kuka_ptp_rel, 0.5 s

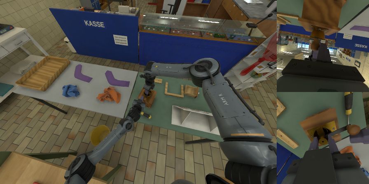R joints 92 29 -126 66 -58 15 -79, 589 -293 176, 0 0 -100, -50 87 0, 35. L joints 38 4 -78 75 7 -29 44, 543 -213 183, 65 -63 -42, 69 72 0, 0. Torso joints 579. Base. Camera 222 -29 877, 48 -22 -85, -42 -91 0

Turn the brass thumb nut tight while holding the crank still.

R: PTP_REL {A1 0.67, A2 -0.52, A3 -1.66, A4 0.22, A5 1.14, A6 0.89, A7 -56.38}
L: GRIP(0.4)
